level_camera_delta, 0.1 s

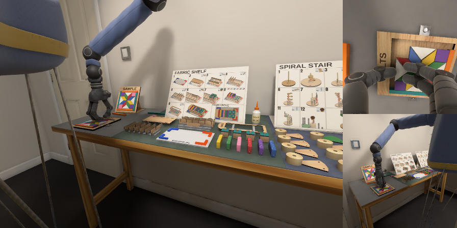R -414 238 855, 0 100 0, -41 0 -91, 13, tips 0 -19 159, 15 17 160, -15 17 160. Camera 254, -1 26 97, 100 5 0

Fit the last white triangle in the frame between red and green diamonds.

R500499500500500500499
